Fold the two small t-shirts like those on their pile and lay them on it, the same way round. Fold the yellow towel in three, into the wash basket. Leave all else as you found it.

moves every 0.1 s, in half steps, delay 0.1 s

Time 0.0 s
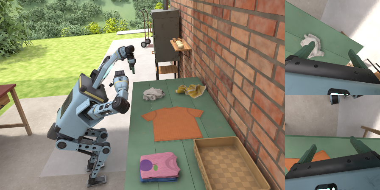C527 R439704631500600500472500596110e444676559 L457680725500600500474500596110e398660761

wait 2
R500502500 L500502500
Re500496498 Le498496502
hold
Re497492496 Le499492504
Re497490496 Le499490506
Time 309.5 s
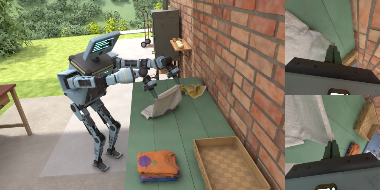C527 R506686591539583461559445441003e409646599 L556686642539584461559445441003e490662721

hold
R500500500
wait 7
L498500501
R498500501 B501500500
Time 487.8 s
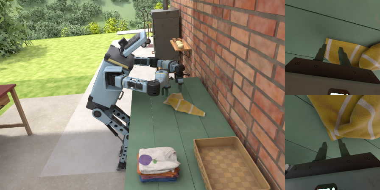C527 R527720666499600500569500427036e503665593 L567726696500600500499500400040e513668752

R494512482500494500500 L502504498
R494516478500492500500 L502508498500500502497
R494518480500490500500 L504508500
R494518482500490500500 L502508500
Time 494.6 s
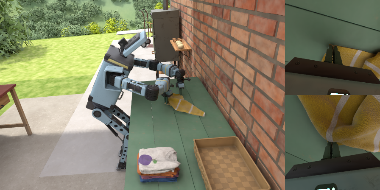C527 R529736660500600500579500439004e500673590 L568737694500600500501500400004e511674746

hold
hold
R494492490 L500486504500494500500
R488472484500498500500 L500462510500488498500
R486450482500494498500 L500436516500480496500
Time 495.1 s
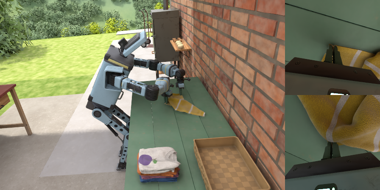C527 R529736660500600500579500439004e499672589 L567736694500600500502500400004e511674747

R486436480500492496500 L496420520500474494500
R490432486500490494500 L496420522498470492500
R498436494498490492500 L498428522496470492500
R504440500498490492500 L498436522496472492500e504470542
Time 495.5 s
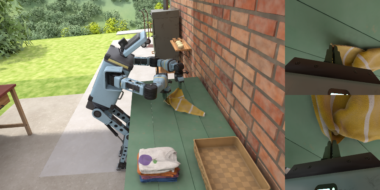C527 R526723656504600500582497443004e497666584 L567721698505600500520499402004e513668756

R510440502498488490500 L496440522496472492500e502470540
R514440502498488490500 L494446522496470490500
R518440502498488488500 L494446522496470490500
R522442502498488488500e502466502 L494450522496472490500
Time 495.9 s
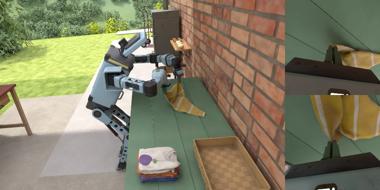C527 R528710656511599499586490450004e497660583 L566707703512599499540494409004e514662765

R524442502498488488500e502464504 L494448520496472490500
R526442502498488490500 L496450520496472490500
R526442504498488488500 L496448522496472490500
R526442504498488488500 L498448522494472490500
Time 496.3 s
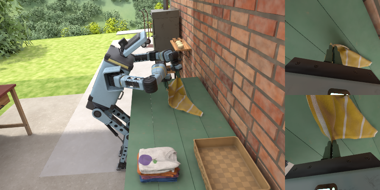C527 R533697656519598500589483457004e497653584 L565696708520598499557487419004e513657772

R528438504496488488500 L500444522494472490500
R528438506496488486500 L500440522492472488500
R530438506494488484500 L500440524490474486500
R534436508494486484500 L500440524490476486500e490470530
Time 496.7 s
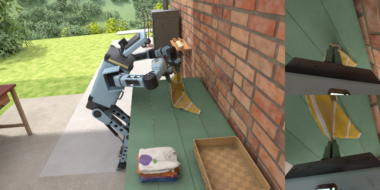C527 R538686657527596500590475464004e498647586 L565686712527596500570480431004e512653777

R536438510494486484500 L500438524490476486500e490472528
R538438510494486484500e504468518 L500436524490474486500e490476524
R538438510494486484500e504466520 L498438524490474486500e490476522
R538430510494488484500 L500430522490476484500
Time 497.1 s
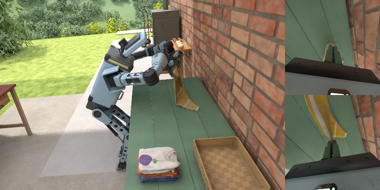C527 R547671659539592499589462476004e500641590 L565671718538592499580467450004e510647782

R538436510494488484500 L500434522490476484500
R536432510494486484500 L500432520490476484500
R534430508494486484500 L500430516488476484500e486456512
R532426506494490482500 L502426514488480484500e482446512
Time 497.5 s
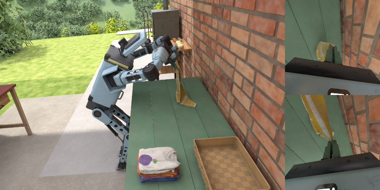C527 R555656661549587499586452486004e500634595 L565656722549587500582454467004e508641786

R530424506496494480500 L502424512490484482500
R528422506496494480500 L504424512490486480500
R528422506496494480500 L508422510490488480500
R526418506496494480500 L512418510490488480500
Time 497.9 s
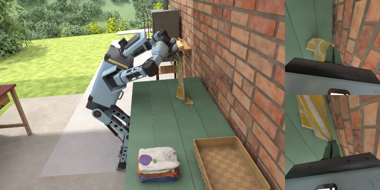C527 R562640663560580500580440493004e500627599 L566640725560580500579441482004e505632788

R526416504496496480500 L512416508490488480500
R526414504496496480500 L512414506490488480500
R524414504494496480500 L514414506488488480500e486460488
R518430502496496484500 L512430504490490484500
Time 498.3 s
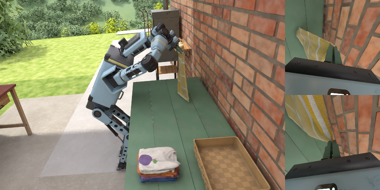C527 R567622664570571500571430497004e499620604 L568622727570571500571430493004e503625786

R512450502498496488500 L508450502494494488500
R508474500 L506474500
L502492500
R500500500500500498500
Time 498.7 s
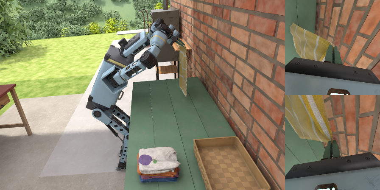C527 R570610664576565501565424501004e497616607 L570610728576565500565424500004e501619784

hold
hold
hold
hold
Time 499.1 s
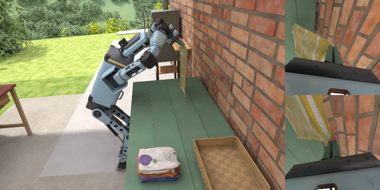C527 R570610664576565501565424501004e497616607 L570610728576565500565424500004e501619784

hold
hold
hold
hold
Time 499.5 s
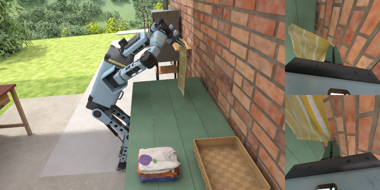C527 R570610664576565501565424500004e497616607 L570610728576565500565424500004e501619784

hold
hold
hold
hold
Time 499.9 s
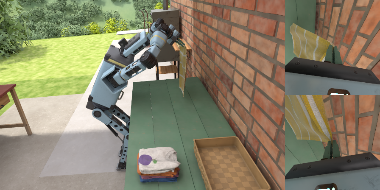C527 R570610664576565501565424500004e497616607 L570610728576565500565424500004e501619784

hold
hold
hold
hold
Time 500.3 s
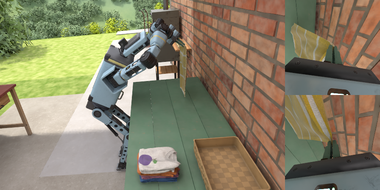C527 R570610664576565501565424500004e497616607 L570610728576565500565424500004e501619784

hold
hold
hold
hold
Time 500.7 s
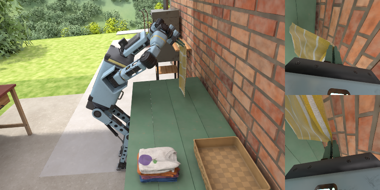C527 R570610664576565501565424500004e497616607 L570610728576565500565424500004e501619784

hold
hold
hold
hold
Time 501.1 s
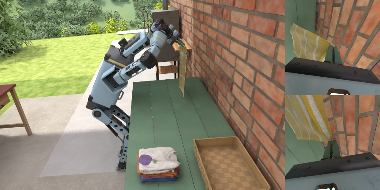C527 R570610664576565501565424500004e497616607 L570610728576565500565424500004e501619784

hold
hold
hold
hold
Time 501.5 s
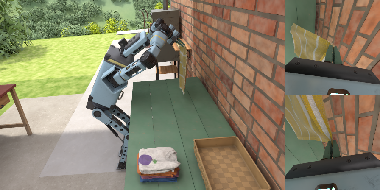C527 R570610664576565501565424500004e497616607 L570610728576565500565424500004e501619784

hold
hold
hold
hold
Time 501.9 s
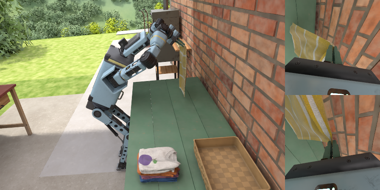C527 R570610664576565501565424500004e497616607 L570610728576565500565424500004e501619784

R524500498 L522500502
R548504498 L546504504498498498500
R566516498498500498500 L564516506
R568526496 L566526506
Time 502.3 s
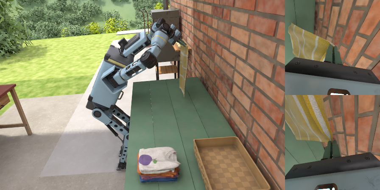C527 R575611664576565501565424500004e499616609 L575610728576565500565424500004e501620782

R550536494 L548534508
R526542494 L524544506
R502548496500500500500 L502550506
R482550496500500502500 L482552504500498502500
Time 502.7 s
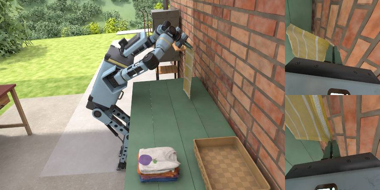C527 R586618663576564500564424501004e502621611 L585618729576565500565424501004e504625781

R456544498500500506500e492510462 L456544502500498506500e494514534
R434536498500500508500 L434534500500500508500
R428534500500500510500 L428532500498500510500
R436540500500500512500 L436540500498500512500
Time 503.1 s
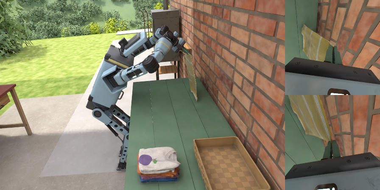C527 R578628663574567500567426500004e500624603 L577628730574567501567426501004e503629788

R444546500500500512500 L446546498500498512500
R448548500500500512500 L448548498500498512500
R446548500500500512500 L446548498500500512500
R446548500500500514500 L446548500500500514500e490502522
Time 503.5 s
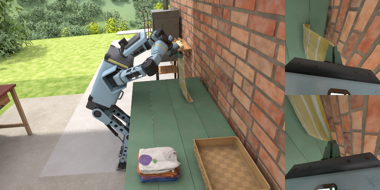C527 R566636663569572500572431500004e499627597 L566636729570572501572430501004e503633793

R448550502500500514500 L448550500500500514500e486492522
R448550500498500516500 L448550500498500516500e488496520
R448550500500500516500 L448550498498500516500e488496518
R448550500500500516500 L448550498500500516500e490498516
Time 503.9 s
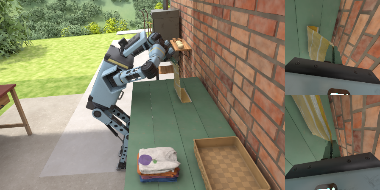C527 R553648663562579500579438500004e498630593 L552648729562579500579438501004e500633798

R448552500500500516500 L448552498500500516500e494506514
R450550500500500516500 L450550500500500516500
R450552502500500516500 L450552500500500516500
R448550500500500516500 L450552498500500516500
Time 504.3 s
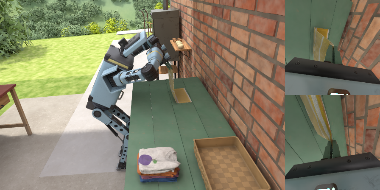C527 R542659662553585500585447500004e498634590 L541659729553585500585447501004e499635802

R448550500500500516500 L450550498500500516500e494502510
R450550500500500516500e498514492 L448550500500500516500e490492512
R448552500500498518500e498514492 L448550500498500516500
R448552500500498518500 L448550498498500518500
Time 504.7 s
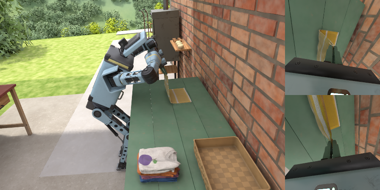C527 R532668662544590500590456500004e497638588 L532668729544590500590456501004e498636804

R450552500500500518500 L450552498500500518500
R450550500500500518500 L450550498500500518500
R448550500500500518500 L448550500500500518500
R446548502500500518500 L448550500500500518500
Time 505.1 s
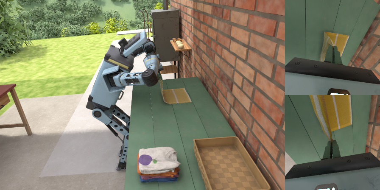C527 R521679662533594500594467501004e498642587 L520679729533594500594467502004e498640805

R446548502500500518500 L448548498500500518500
R448548500500500518500 L448546498500500518500
R458538500500500514500e500514494 L458538498500500514500
R470528500500500510500 L470528500500500510500
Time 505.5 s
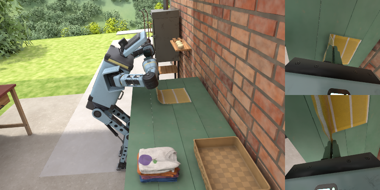C527 R508691662519598500598481501004e498648586 L507691729519598500598481502004e499646805

R484514500500500506500 L484516500
R494504500500500504500 L494504500500500504500
hold
R500500500500500502500
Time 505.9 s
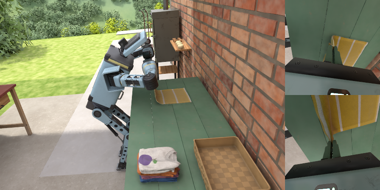C527 R504695662515599500599485500004e498649586 L503695729515599500599485502004e500648805

hold
hold
hold
hold
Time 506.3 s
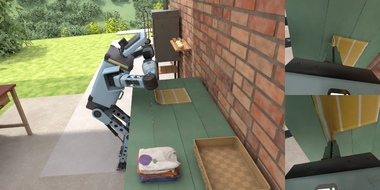C527 R504695662514599500599486500004e498649586 L503695729514599500599486502004e500648805

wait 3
L500500500500502502500
hold
hold
R494508498500500504500 L490508500500500504500
R488516496500500508500 L480518498500500506500e500500502
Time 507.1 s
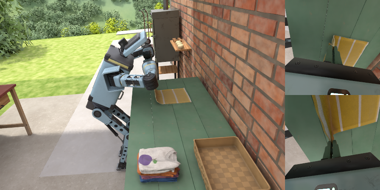C527 R504695662514599500599486500004e498649586 L503695729514599500599486501004e500648805

R484526492500500510500 L474528496500500510500e504510494
R486532490500500512500 L476532494500500512500e506520494
R490538492500500516500 L484538494500502516500e506530494
R500536494500500516500 L496536494500502516500e504524496
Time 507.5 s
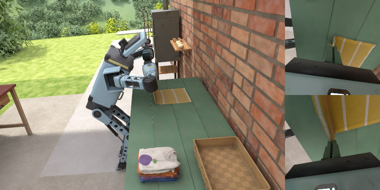C527 R501700661507600500600493500004e498653584 L498700728507600500600493501004e500651805

R512542494500500520500 L510542496500500520500
R522538494500500522500 L522536496498500522500
R530534496500500522500 L530532496498500524500
R534526498500500522500 L534528498500500522500
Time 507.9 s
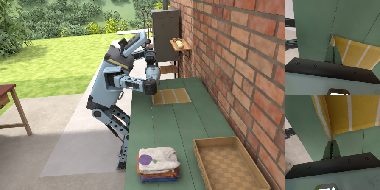C527 R503708660493600500600507500004e497658583 L500708727494600500600506500003e501657804

R538520498500500520500 L538522498500500520500
R540518498500500520500 L540516498500500520500
R542518498500500520500 L542516498500500520500
R544518498500500520500 L544516500500500518500
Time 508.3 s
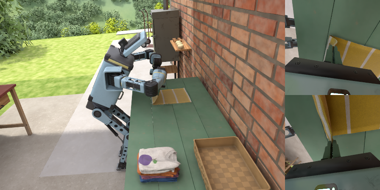C527 R511713659478598500598522500004e499662586 L508713726478597500597522500003e503661802

R540520500500498518500 L540518500500500518500
R536522500500500516500 L536522500500500518500
R534526498500500516500 L534526500500500516500
R532528498500500516500 L532528500500500514500
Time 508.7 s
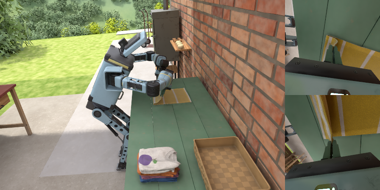C527 R520717659465594500594535501004e502666592 L517717726464593500593536500003e505665797

R530532500498500514500 L530532500500500514500e510512474
R528534500500500514500 L530534500500500514500
R526536500500500514500 L528536500500500514500
R524538500500500514500 L524538500500500514500
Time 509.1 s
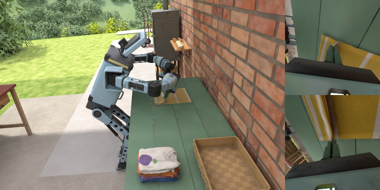C527 R527724659454589500589546501004e505670598 L524724726455589500589545500003e507669791

R518534500500500512500 L518532500500500512500
R512524500500500508500 L512524500500500508500
R506512500 L506512500500500504500
hold
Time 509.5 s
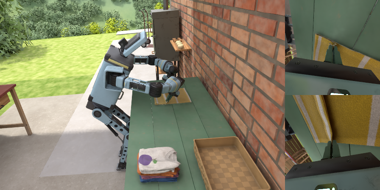C527 R531731659447585500585553501004e507674604 L528731726448585500585552500003e508673785

hold
R500498500500500496510 L500500500500500496510
R502498500498500490508 L502500500500500490509
R502498500498500484500e496484482 L502498500500498484500
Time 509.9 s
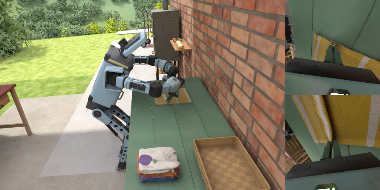C527 R531732659448585500585552501014e507674604 L528732726448585500585552500011e508673785

R500500500500500480508 L500498502502498480507
R500500500500498478500 L498500500502500478500
R500498500500500478508 L498500500500500478511
R498498500500500478500 L498500500500500478500
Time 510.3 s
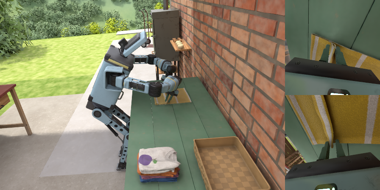C527 R531731659460592499592540501020e506671600 L528732726460592500592540501020e507672790

R496500500500500478508 L498500500500500478508e492486522
R496500500500500478500 L498502500500500478500
R498500500502500478504 L498502500500500478504
R498500500502500478500 L498502500500500478500
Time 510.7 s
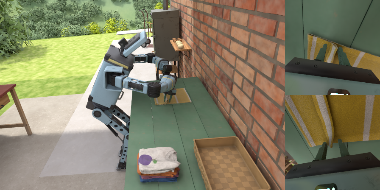C527 R531731659476597499597524501036e503669595 L528732726476597500597524501036e505669794

R498500502500500478500 L500502500500500478500
R500502504500500478500 L500504498500500478500
R502506504500500478500 L500506496500500478500
R502508504500500478500 L502508494500500478500
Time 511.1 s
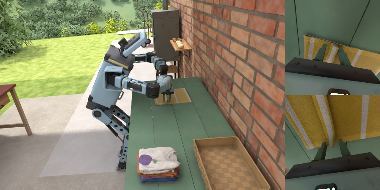C527 R530732660493600500600507501040e501669591 L527732726493600500600507501040e504669798

R502506504500498478500 L502508494500500478500
R504504506500498482500 L504506496500500482500
R508502506500500488500 L508504496500500488500
R518502506500500492500 L518502496502500492500
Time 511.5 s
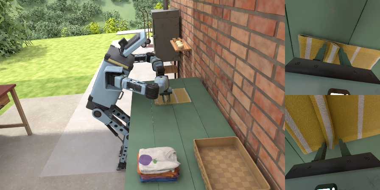C527 R531733661509600500600491501040e500669589 L528734725508600500600492501040e503669799

R526502506500500496500 L528502494e508492488
R534502504500500498500 L534500494500500498500
R538502504500500498500 L536500496500500498500
R536500502500500496500 L536500498500500496500
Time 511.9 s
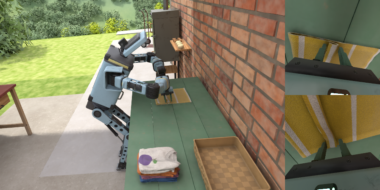C527 R536733662512599500599488501040e501669591 L533734724512599501599488501040e504668797

R534500502 L534500500
R532500500 L532500500
R530500500 L532500500
R530500500 L530500500
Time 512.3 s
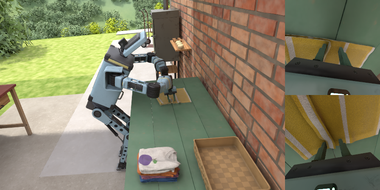C527 R543733662514599500599486501040e503670593 L540734723514599501599486501040e506668795

R530500500 L528500500
R526500500 L524500500
R518500500 L518500500
R508500500
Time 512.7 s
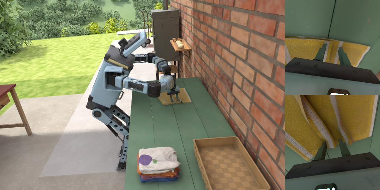C527 R550733662514599500599486501040e504670596 L547734723514599501599486501040e506668792

R502500500500500500497
L500500500
hold
hold
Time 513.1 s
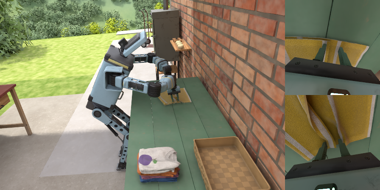C527 R551733662514599500599486501037e504670596 L548734723514599501599486501040e507668792

hold
R512494498 L512492502500500502497
R526486496500500504500 L524484504500500504500
R542478494500500506500e512482520 L540478504498500506500
R552476494500500508497 L550478506498500508500
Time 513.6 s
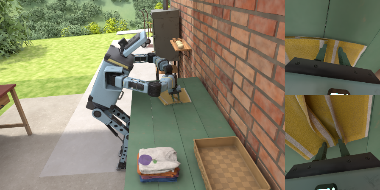C527 R553732662513599500599487501037e505669598 L550733724513599501599487501037e507668791

R556478494500502508496 L558478508500500508500
R558484494500502510509 L560482506500500510500e514486460
R560488494500500510500 L560486506500500510500
R560490496500500508500 L560490506500500508500
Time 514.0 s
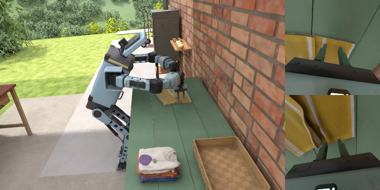C527 R565727661506600500600494500036e509666605 L562728725506600500600494501037e510665784

R550494496498500506500 L548494504500500506500
R536496498500500504500 L536496502500500504500
R518498498500500502500 L518498502500500502500
R506498498
